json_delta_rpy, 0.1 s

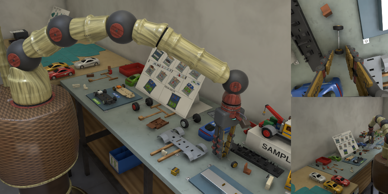R 535 -636 28, -1 0 -100, -98 21 1, 34. Base. Camera -158 -1096 647, 52 72 -46, 81 -58 1

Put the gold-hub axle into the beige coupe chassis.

{"arm": {"grip": 0.11}}
